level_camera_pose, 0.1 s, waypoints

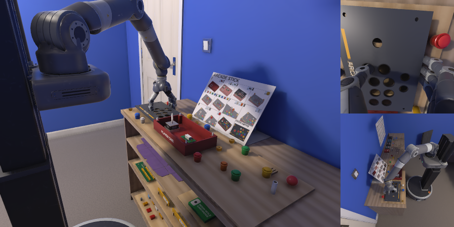R -50 438 1229, 0 100 0, 87 0 49, 121, tips 0 -73 176, 30 72 178, 0 72 178, -30 72 178. Base. Camera 477, 0 36 93, 100 -1 0
R487609557500600500587500549121t500500500i500500500m500500500r500500500 B500500500

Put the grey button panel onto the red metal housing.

R488609557500600500587500549100t500518503i500493502m500491502r500490501
